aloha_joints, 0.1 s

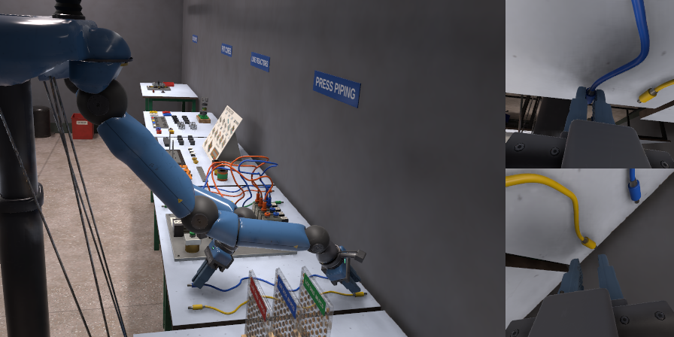R joints 17 34 51 17 -44 -163, 753 -382 854, 68 -1 -73, 49 74 46, 24. L joints -48 41 38 23 -104 37, 338 -195 832, -56 6 -83, -18 -98 5, 12. Torso joints 701. Base. Camera -69 -1362 1559, 41 86 -29, 91 -41 7
[-0.835, 0.716, 0.657, 0.400, -1.822, 0.649, 0.13, 0.305, 0.591, 0.885, 0.291, -0.767, -2.845, 0.25, 0.701, 0.000, 0.000, 0.000]

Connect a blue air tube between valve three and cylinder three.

[-0.777, 0.581, 0.881, 0.552, -1.832, 0.544, 0.00, 0.185, 0.534, 0.945, 0.106, -0.671, -2.851, 0.25, 0.701, 0.000, 0.000, 0.000]
